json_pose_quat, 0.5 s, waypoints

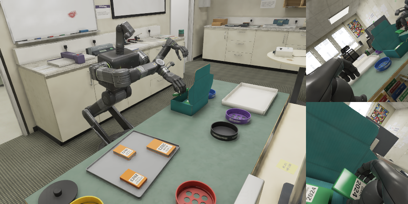R 580 14 138, 38 7 -92, 90 -24 36, 53, tips 15 12 125, 21 80 125, 4 80 125, -13 80 121, -27 77 109. L 272 535 205, 54 -20 -82, -77 28 -57, 45, tips 15 -17 124, 21 -77 125, 4 -77 125, -12 -78 122, -28 -80 109. Base. Camera 1223 -1036 654, -58 69 -43, 78 63 -3
{"right": {"position": [0.580, 0.014, 0.138], "rotation": [0.094, 0.768, 0.608, 0.175], "gripper": 0.053, "thumb": [0.015, 0.012, 0.125], "index": [0.021, 0.080, 0.125], "middle": [0.004, 0.080, 0.125], "ring": [-0.013, 0.080, 0.121], "little": [-0.027, 0.077, 0.109]}, "left": {"position": [0.272, 0.535, 0.205], "rotation": [0.171, -0.546, 0.782, -0.247], "gripper": 0.045, "thumb": [0.015, -0.017, 0.124], "index": [0.021, -0.077, 0.125], "middle": [0.004, -0.077, 0.125], "ring": [-0.012, -0.078, 0.122], "little": [-0.028, -0.080, 0.109]}, "base": [0.000, 0.000, 0.000]}

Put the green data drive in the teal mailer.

{"right": {"position": [0.580, 0.100, 0.135], "rotation": [0.073, 0.703, 0.704, 0.074], "gripper": 0.038, "thumb": [0.015, 0.035, 0.121], "index": [0.021, 0.068, 0.124], "middle": [0.004, 0.073, 0.124], "ring": [-0.012, 0.077, 0.122]}, "left": {"position": [0.272, 0.535, 0.204], "middle": [0.004, -0.077, 0.126]}}
